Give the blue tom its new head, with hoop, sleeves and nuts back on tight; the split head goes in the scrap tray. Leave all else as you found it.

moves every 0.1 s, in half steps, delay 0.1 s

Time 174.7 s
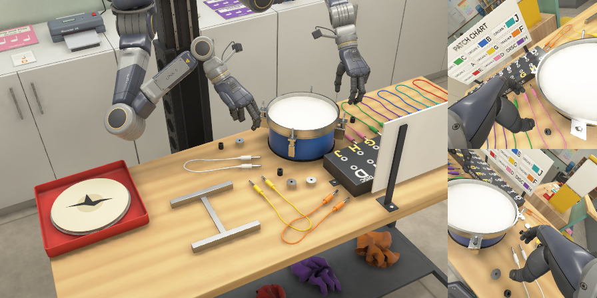C537 R498691532507600507574500433064t515507624i523586625m506586625r490540566l478539560e407680526 L584691559490599496464500593056t515487624i524418625m506414625r490460566l479461559e584628664

R429568524490450506500t500511500i500488500m500488500e369486562 L531568524505504488500t500490500i500512500m500512500
R440554520491460505500t500509500i500488500m500488500e396474547 L523552517504504489500t500493500i500505500m500512500
R456538514494472505500t500509500i500494500m500495500 L516534513503502492500t500498500i500505500m500505500
R475522508497484503500t500502500i500495500m500495500 L508518506t500498500m500505500
Rt500503500 Lt500497499i500504499m500501499
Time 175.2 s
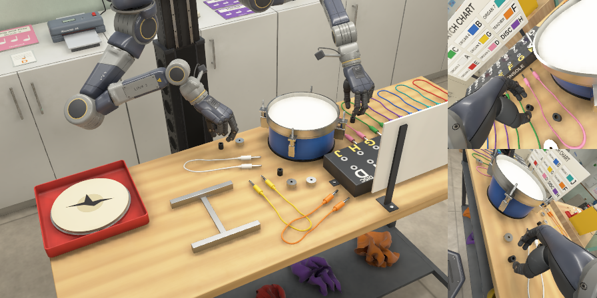C537 R483706537500600499593500464032t515523625i523571626m506570625r490540566l478539560e383675537 L591706564499600500466499594030t515476624i524431626m506429625r490460566l479461559e584634664

Rt500502499i500497499m500498499 Lt500499500i500501500m500502500
Rt501509498i500495499m500496499r500500498l501500498 Lt500496499i500502499m500502499
Rt500501500i500499500m500501500r500500501l501500500 Lt500501500i500499500m500501500
Rm500501501r500500501
Rl500500501 Lm500500501
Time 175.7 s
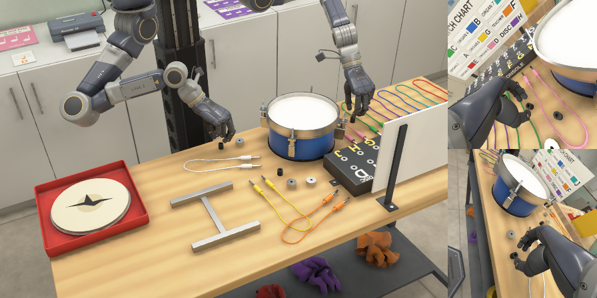C537 R483706538500600500594500465026t515526624i523567625m506568625r490540566l479539559e382675537 L591706564499600500466499594026t515474624i524432625m506432625r490460566l479461559e584634664

Ri500501500 L498496501
hold
hold
hold
R498512501 L499512498
R500526503 L500524497
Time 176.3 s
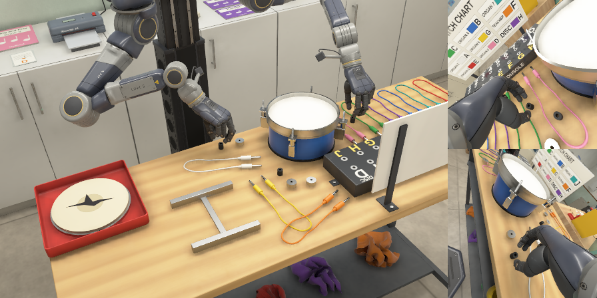C537 R483707537500600500594500465027t515526624i523568625m506568626r490540566l479539560e382675538 L591707564499600500466499594027t515474624i524432625m506432625r490460566l479461559e584634664

R500528503 L499526498
R498520501 L498522501
R497510503 L497512503
L498502501
R498500501
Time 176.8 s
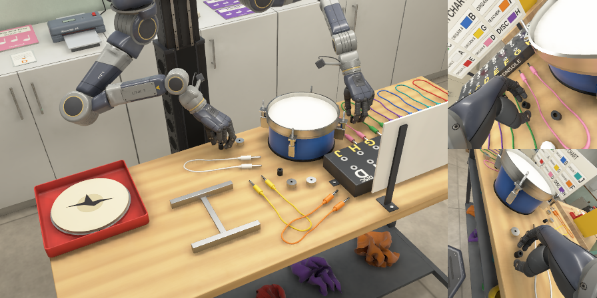C537 R483712538500600500594500465027t515526624i523568625m506568626r490540566l479539560e381675539 L591712564499600500466499594027t515474624i524432625m506432625r490460566l479461559e584638664

hold
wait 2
Rt500509500i500492500m500491500 L498500501t500493501i500507501m500509500
R498502501t500502500i500499500m500498499 Lt500489501i500511501m500511500
Rt500507498i500497499m500496498r500500498l500500499 L498502501t500498500i500501500m500502500
R497502500t500504500i500495500m500494500r499500500l501500500 Lt500492498i500504498m500504498r500500499l500500499
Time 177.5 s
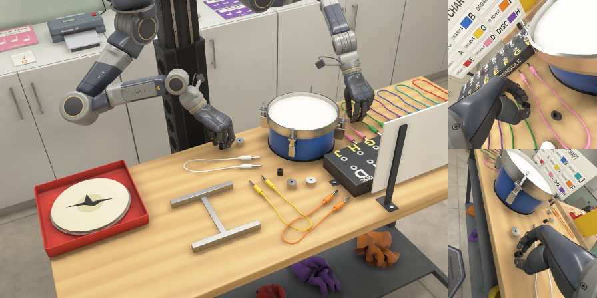C537 R483712538500600500594500465018t515531624i523564625m506564625r490540566l479539559e381675539 L591712563499600500466499594012t515467625i524440626m506441626r490460566l479461559e584638663

Rt500503500i500496500m500496500r500500501l501500500 Lt500498499i500503499m500502499r500500501l500500501
R498502501t500501501i500496501m500496501r500500501l500500501 L497502503t500494499i500507499m500504499r500500499l500500499
R498502501t500501500i500498500m500499500 Lt501491498i499507499m500505499r500500497l500500498
R498498501500498500500t500503499i500498499m500498499r500500499l500500499 L497498500t501488496m499505498l501500497
R498478501500488500500t501508497i499497498m500497498r500500497l500500497 L496480498500504500500r500500497l501499497
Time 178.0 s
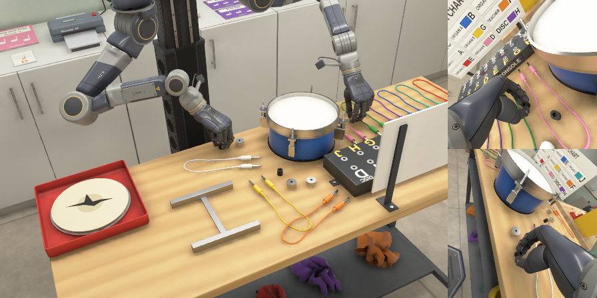C537 R483712538500600500594500465010t515534624i524559625m506558625r490540566l479539560e381675539 L591712564499600500466499594007t515465624i524442626m506443625r490460563l479461557e584638664

R500456503500470500500t501510497i499496499m499495498l501500497 L495458494499508498500r500500497
R505434503500448500500r500500497l501501497e509458450 L490438479499514498500t501490497i499506498m500505498r500500497l500500498e513450484
R512420505500430500500i499495498r500500497e535478452 L483428467500518500500r500500497l500500498e516444470
R526414512501416502500t500509498i499494498m500495498r500500497l500500498e559472428 L475424453500522500500e519454460
R544414520501406502500r500500497l500500498 L469426440500526500500r500499497l500499498
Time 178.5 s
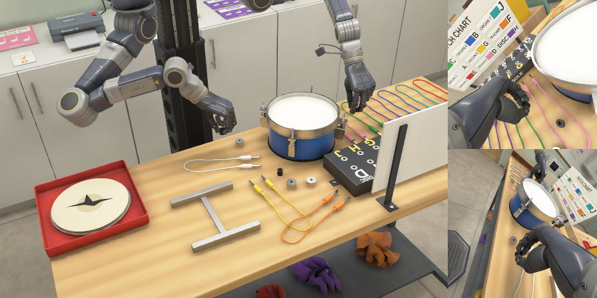C537 R486695539499600499599501517007t515536624i523558625m506557625r490540561l479540555e388666525 L588696556500600500480500598006t515464624i524442626m506443625r490460559l479460554e587627658

R563420527500400500500t500509497r500500497l500500498 L464428431500526500500
R578432533502398499500 L463432426500526500500e521476432
R588450538503400500500r500501498l500501498 L462438425498526501500r499499499l500499498e517482422
R593468541502402499500 L459446425498524501500e513488417
R584482539502414499500 L465464438500520500500e509498431
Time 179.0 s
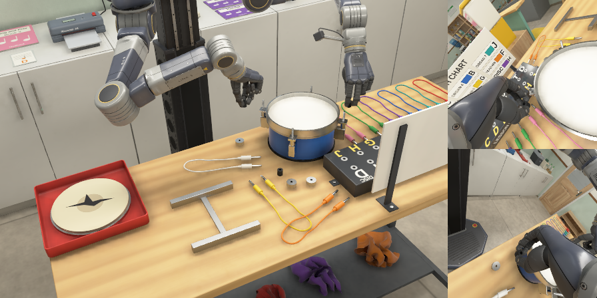C537 R508679547500600500544500590007t515536624i523558625m506557625r490541558l478541552e429651506 L578679536499600500504500600006t515464624i524442626m506443625r490459557l478459551e592621639

R564492532500434500500r500501499l500501499e623462508 L475486458500514500500i498507497r500498499e504504449
R538500520499460498500e577472510 L483500477
R512500508499484498500 L492500494499502498500
R497500503r499501499 L494498500
hold
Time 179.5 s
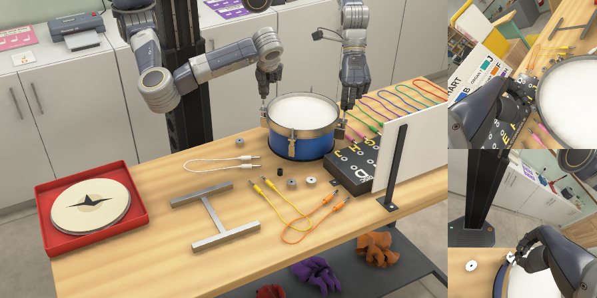C537 R518678552500600500512500599007t515536624i523558625m506557625r490542557l478542551e447645507 L575678530500600500511500599006t515464624i524443625m506443625r490457556l478458551e593621632

R497500500
R500500500502500499500
R498500501
R496498501500500500500 L498500501
R496498501 L498500501
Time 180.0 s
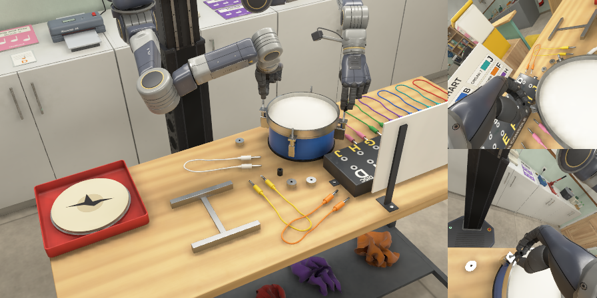C537 R518678551500600500512500599007t515536624i523558625m506557625r490542556l478542551e447646507 L575678530500600500511500599006t515464624i524443625m506443625r490457556l478458551e593621632

hold
hold
R497506500 L496504501
R497512500 L496508501
R497514500 L496512501
R497514500 L496514501
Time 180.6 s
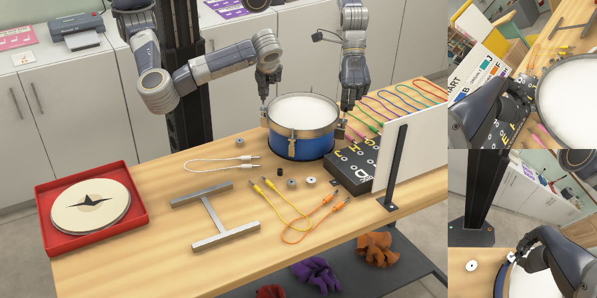C537 R518680551500600500512500599007t515536624i523558625m506557625r490542556l478542551e446647508 L575679530500600500511500599006t515464624i524443625m506443625r490457556l478458551e593623632

R497524500 L496524501
R498532501 L496532501
R498534501 L497530500
R497528500e496508501 L498524501e500510497
R497516500 L497514503e500502497
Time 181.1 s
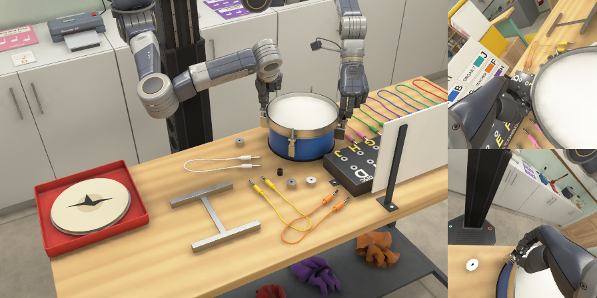C537 R518687551500600500512500599007t515536624i523558625m506557625r490542556l478542551e445651508 L574687530500600500511500599006t515464624i524443625m506443625r490457556l478458551e593626631

hold
L498500501500500500500
hold
Rt500507498i499496499m500497499r500501500 Lt501492498i499505499m500503499
R497502500500502500500t500502500i500499500m500499500 L498500501500502500500t500497500i500502500m500501500
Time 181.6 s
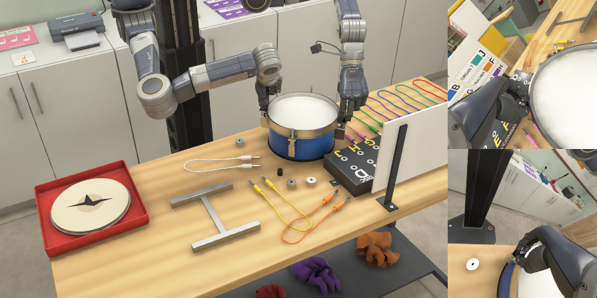C537 R518688551500600500512500599007t515536624i523558625m506557625r490542556l478542551e445651508 L574688530500600500511500599006t515464624i524443625m506443625r490457556l478458551e593626631

R497500500500504500500t500499500i500501500m500501500r500499500 L498500501500506500500t500501500i500499500m500499500
R497498500500506500500t500498500i500502500m500502500r500499500 L498498501500506500500t500502500i500498500m500498500
R498494501500506500500t500497500i500503500m500503500 L497494500500504500500t500503500i500497500m500497500
R497476503t500496500i500504500m500504500 L497480500t500504500i500496500m500495500
R497456500499502498500t500494500i500507500m500509500r500500503l501498502 L497464500t500507500i500492500m500492500r500502504l500501504
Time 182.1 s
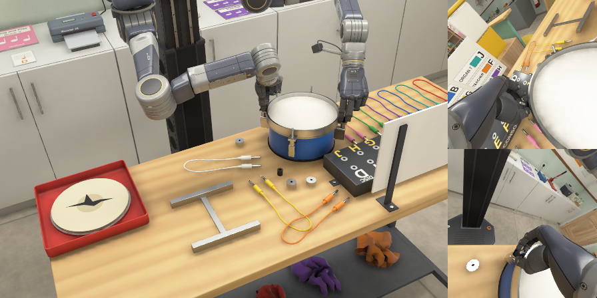C537 R518687551500600500516500599013t515532624i524561625m506560625r490542556l478542551e445650508 L574687530499600500515500599012t515468624i524440626m506440625r490457556l478458551e593627632

R498442494499506498500t500495500m500509500r500499504l500499503 L498458504r500501504l500501503
R498436483500518500500t500496500m500505500r500499507l501498506e494466490 L496460511500496500500r500502506l501502505e498474507
R504436449500550500500e464464483 L496464535500490500500m500498500r500500504l500500503e496468532
R511442414500580500500r500500504l500500503e439468481 L498470562500484500500r500500503l500500503e491470560
R511462393500600500500r500500502l500500502e427478486 L498484586500480500500r500500502e482476584
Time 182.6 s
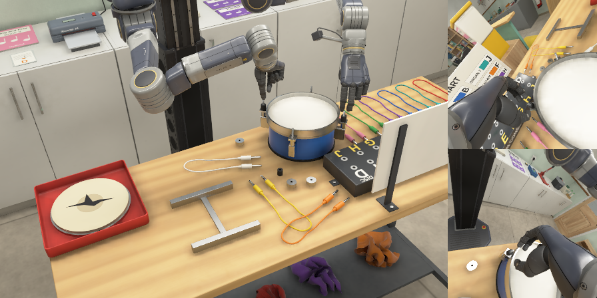C537 R519672543500600500542500591026t515526624i524568625m506568625r490540564l479539557e437642504 L575677535499600500510500600026t515474624i524432626m506432625r490459562l478460556e592620640

R511486387500608500500r500500502e427486492 L497500600500478500500r500500502l501500502e473478594
R514518388500606500500e435496498 L497520600500476500500r500500502e467490594
R515546392499602498500e450502500 L498536596502476499500
R513574407499588498500l500500501e464518504 L499558582503476500500r500501501l500501501
R509596424499570498500e480532507 L499574569501476502500r500501501
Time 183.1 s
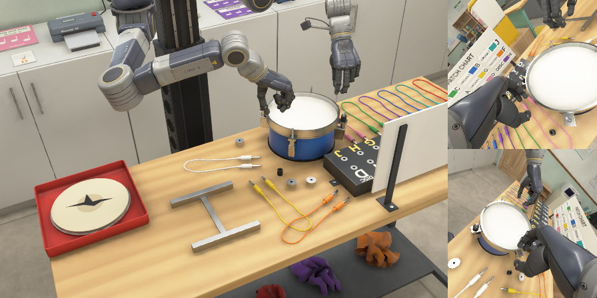C537 R523675513500600500599500517027t515526624i524568625m506568625r490540566l478539559e422641504 L575682561500600500488500599027t515474624i524432626m506432625r490459565l479460558e583618665

R507612447499550498500e491546511 L499586551500476500500
R504618468499534498500e498552513 L497588534500478500500
R500602484497518500500 L496574517500482500500
R499578496498506501500 L497554508502486499500
R497542500 L498526504
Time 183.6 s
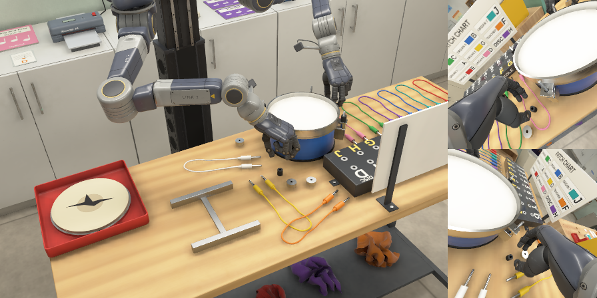C537 R525702502500600500598500482027t515526624i524568625m506568625r490540566l478539560e421653507 L574703570499600500468500595027t515474624i524432626m506432625r490460566l478461559e580634671

R497514503 L498506501
R497500503499500498500
hold
hold
R498512501 L501512502
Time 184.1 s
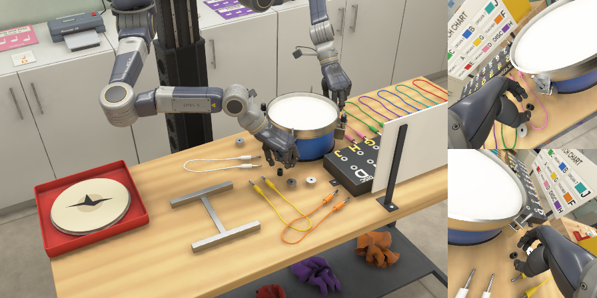C537 R525706502500600500598500482027t515526624i524568625m506568625r490540566l478539560e421654507 L574706571499600500467500594027t515474624i524432626m506432625r490460566l478461559e580636671

R500524503 L501526502
R498526501 L500528500
R498522501 L498522501
L498512501
R497502503
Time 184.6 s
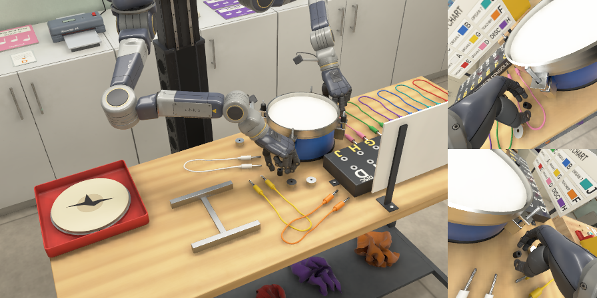C537 R525712502500600500598500482027t515526624i524568625m506568625r490540566l478539560e421658508 L575712571499600500467499594027t515474624i524432626m506432625r490460566l478461559e579640671

hold
L496498501
Rt500503500i500496500m500497500 Lt500496500i500505500m500503500
R497500500t500511500i500489500m500489500 L498500501t500489500i500511500m500511500
Rt500504500i500496500m500497500 Lt500495499i499503499m500501500
